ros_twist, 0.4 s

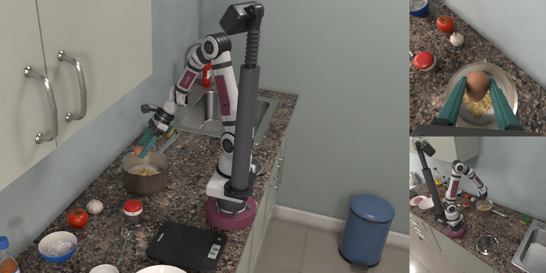R 356 -40 150, 43 37 -83, 65 -76 0, 42. Camera -249 1157 949, 26 -84 -48, -95 -32 4

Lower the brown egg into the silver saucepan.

twist: {linear: {x: -0.004, y: -0.037, z: -0.027}, angular: {x: -0.01, y: 0.01, z: -0.16}}
gripper: {position: 0.040}
